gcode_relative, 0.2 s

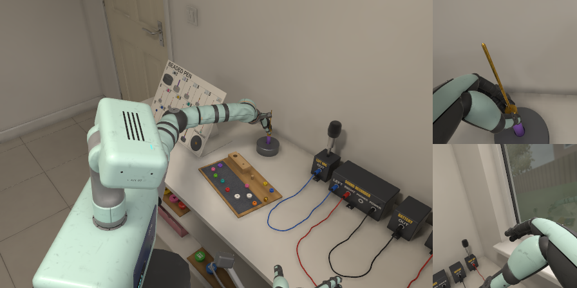R 434 -111 438, 36 82 -44, 93 -30 21, 81, tips 13 -10 103, 18 89 104, 3 90 105. L 410 777 104, 47 -4 -88, -9 -100 0, 10, tips 16 -27 105, 19 -50 105, 5 -49 105. Base. Camera 318 -456 981, -8 78 -62, 99 10 0

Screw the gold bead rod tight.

T2 G91 G1 X-0.5 Y-0.7 Z0.1 A0.0 B0.0 C0.0 S0.0
T2 M100 (thumb) -1.2 0.1 0.0
